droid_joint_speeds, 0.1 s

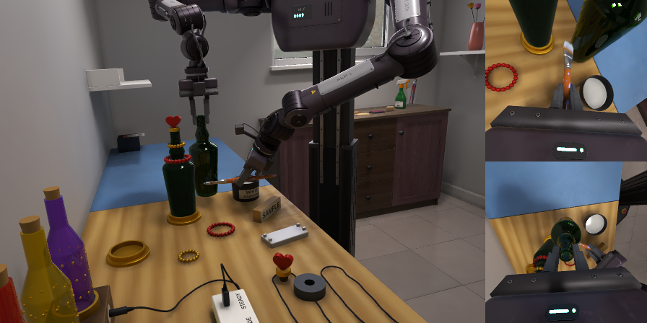R joints 95 75 -114 129 -74 -11 102, 330 -290 267, 0 -1 -100, -66 75 0, 26. L joints 48 13 -101 81 -27 -15 -113, 335 -162 91, 1 -61 -79, -94 -28 21, 10. Torso joints 930. Base. Camera 1203 327 429, -84 -47 -27, -47 88 -6

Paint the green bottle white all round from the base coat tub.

[0.00, 0.00, 0.00, 0.00, 0.00, 0.00, 0.00, 1.00, -0.12, -0.13, -0.09, -0.30, 0.16, 0.12, -0.13, 1.00, 0.000, 0.000, 0.000, 0.00]
